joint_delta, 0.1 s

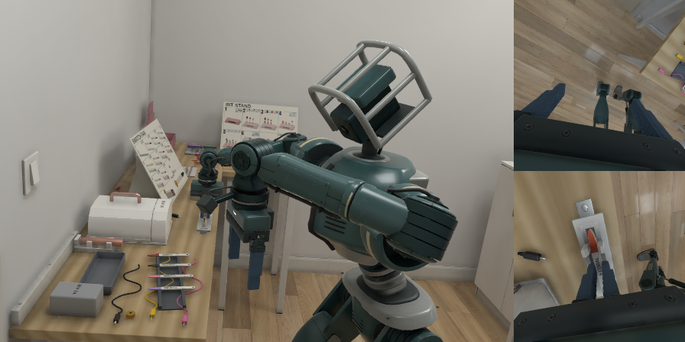R joints 99 106 -111 90 -93 78 -88, 262 -628 35, 0 0 -100, -96 29 0, 11. L joints 125 53 -104 107 -66 98 -127, 410 239 278, 0 0 -100, 0 -100 0, 110. Torso joints 330. Base. Camera 700 1053 712, -33 -90 -28, -94 32 9

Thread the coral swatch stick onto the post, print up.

R500499499499501498500489 B500500500
